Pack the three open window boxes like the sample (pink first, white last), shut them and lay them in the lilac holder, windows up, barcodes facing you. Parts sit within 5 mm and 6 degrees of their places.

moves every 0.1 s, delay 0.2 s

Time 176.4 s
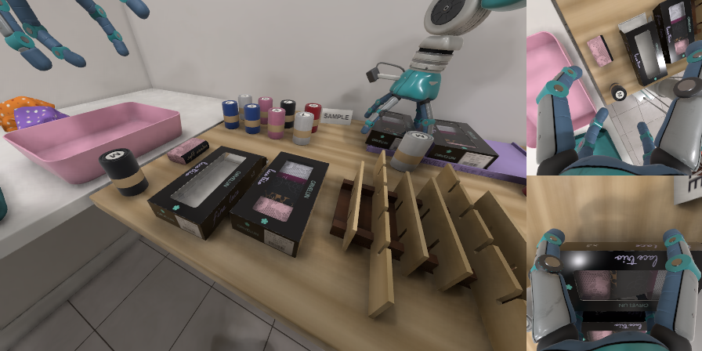C539 R577544350494600502595505530126t500416616i583500617m500583617r417500616e605463286 L441503318526597501597475494106t500598605i563500623m500478623r437500623e372449272

Rt500502502i499500501
Rm500499501
R500497500498500497500i499500501
R500495500497500493500
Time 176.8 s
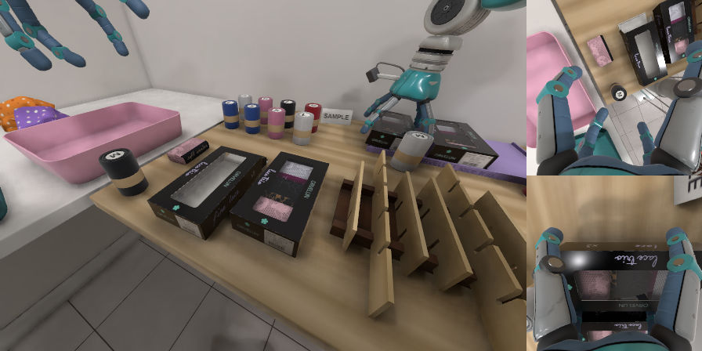C539 R577544350494600502595505530126t500416617i584500616m500584617r416500616e605463286 L441503318526597501597475494106t500598605i563500623m500478623r437500623e372449272

R499493500495500489500
R499492500493500487500i499500500
R498493500494500487500
R499493500495500489500
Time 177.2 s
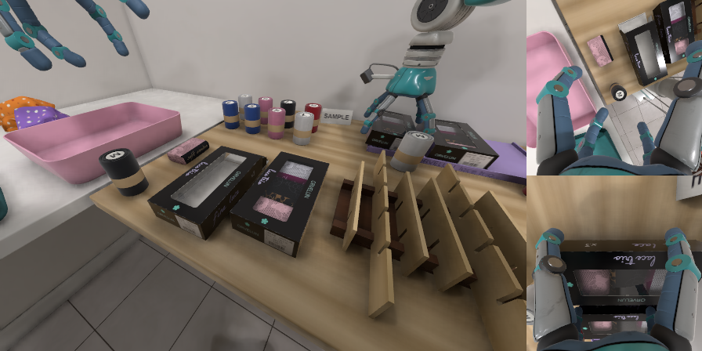C539 R578542350506600496595496530126t500417617i584500617m500583617r416500617e600462288 L441503318526597501597475494106t500598605i563500623m500478623r437500623e372449272

R502495498497500493500
R504498497498500496500
R506499496
R507500496
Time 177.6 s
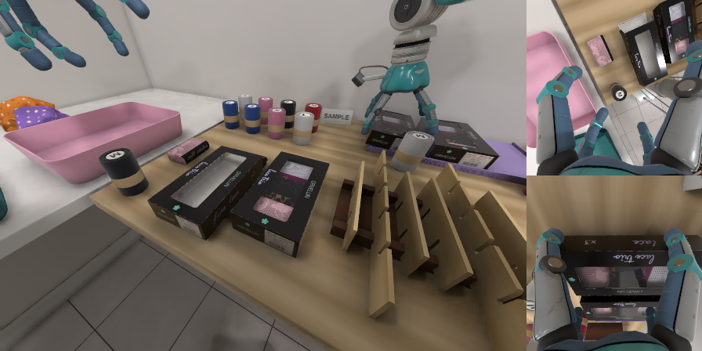C539 R578541350519598490594484531126t500417617i583500617m500583617r416500617e591463291 L441503318526597501597475494106t500598605i563500623m500478623r437500623e372449272

R508500495
R508500495
R505499496
hold
